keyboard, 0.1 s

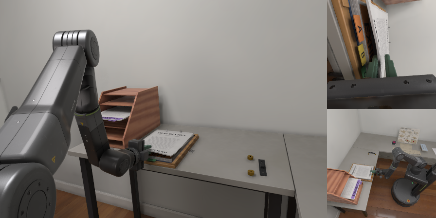R -87 375 853, 41 21 89, 9 -98 19, 14. Base. Camera 1209, -1 23 97, 100 6 0

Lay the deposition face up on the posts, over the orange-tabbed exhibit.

> a6 r1 s14
